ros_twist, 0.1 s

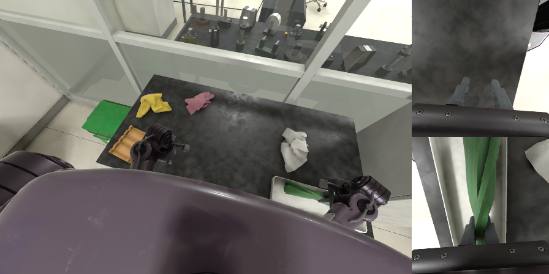R 311 -430 870, 0 0 -100, 100 -3 0, 12. L 317 233 886, 0 0 -100, -100 3 0, 39. Base. Head 15 62. Camera 115 15 1558, 45 12 -88, 26 -97 0

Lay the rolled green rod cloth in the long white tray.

right_twist: {linear: {x: -0.007, y: 0.000, z: -0.020}, angular: {x: 0.00, y: 0.00, z: 0.00}}
right_gripper: {position: 0.006}
left_twist: {linear: {x: 0.000, y: 0.000, z: 0.000}, angular: {x: 0.00, y: 0.00, z: 0.00}}
left_gripper: {position: 0.039}
cmd_vel: {linear: {x: 0.000, y: 0.000}, angular: {z: 0.00}}
head: {pan: 0.00, tilt: 0.00}
